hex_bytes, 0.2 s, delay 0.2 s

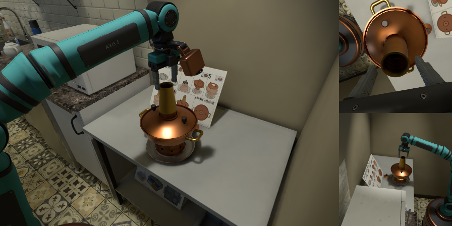R -30 329 652, 0 100 -1, 73 0 68, 76. Base. Camera 666, -3 58 81, 100 5 0

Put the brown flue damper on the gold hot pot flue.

7FB8007A6800800800501800800800
